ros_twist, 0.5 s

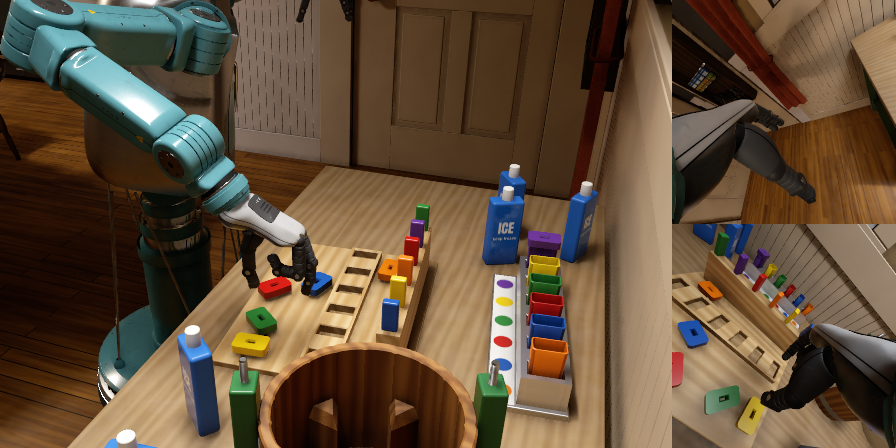R 191 -663 117, 1 0 -100, 91 -41 1, 40, tips 15 9 124, 15 84 125, 6 43 74. L 398 173 304, 0 0 -100, -100 0 0, 96, tips 15 12 123, 21 -106 124, 4 -106 125. Base. Camera 124 -1430 628, 16 86 -48, 98 -18 0

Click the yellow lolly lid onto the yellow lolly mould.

right_twist: {linear: {x: -0.077, y: -0.011, z: -0.093}, angular: {x: 0.00, y: 0.00, z: 0.00}}
right_gripper: {position: 0.040}
right_thumb: {thumb_x: 0.000, thumb_y: 0.000, thumb_z: 0.000}
right_index: {index_x: 0.000, index_y: 0.000, index_z: 0.000}
right_middle: {middle_x: 0.000, middle_y: 0.000, middle_z: 0.000}
left_twist: {linear: {x: 0.000, y: 0.000, z: 0.000}, angular: {x: 0.00, y: 0.00, z: 0.00}}
left_gripper: {position: 0.096}
left_thumb: {thumb_x: 0.000, thumb_y: 0.000, thumb_z: 0.000}
left_index: {index_x: 0.000, index_y: 0.000, index_z: 0.000}
left_middle: {middle_x: 0.000, middle_y: 0.000, middle_z: 0.000}
cmd_vel: {linear: {x: 0.000, y: 0.000}, angular: {z: 0.000}}
